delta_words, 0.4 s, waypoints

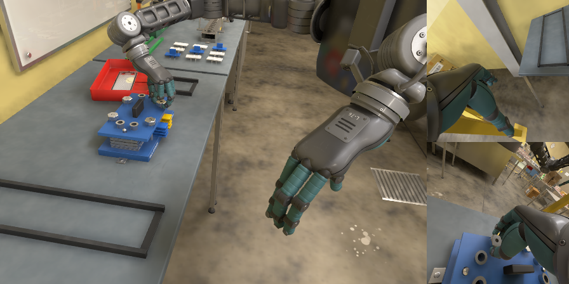R -131 444 860, 1 100 -1, 86 -1 -52, 24, tips 15 26 125, 24 66 126, 6 65 126, -10 40 66. L 146 304 324, 0 100 0, 85 0 53, 96, tips 15 12 123, 21 -106 124, 4 -106 125, -13 -107 122. Base. Camera 533, 3 56 83, 100 -5 0

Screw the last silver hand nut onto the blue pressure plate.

R down 1 away 1 tipaway 1 cw 16 close 18t502519494i498490497m500491496r500500497 L right 0 B500500500
